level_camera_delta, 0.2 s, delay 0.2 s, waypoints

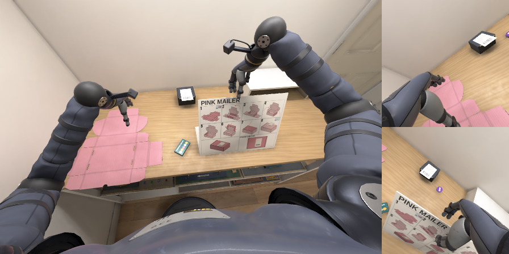R 189 351 430, 3 95 -33, -10 33 94, 47, tips 15 15 124, 24 77 126, 6 78 125, -10 40 66, -22 39 60. L -280 432 384, 0 100 0, 18 0 -98, 96, tips 15 12 123, 21 -106 124, 4 -106 125, -13 -107 122, -28 -104 102. Base. Head -10 55. Camera 1450, 0 81 58, 100 0 0

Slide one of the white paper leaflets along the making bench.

R498552498498500499497t500502500i500499500m500498500r500499499l500500500 L500499499
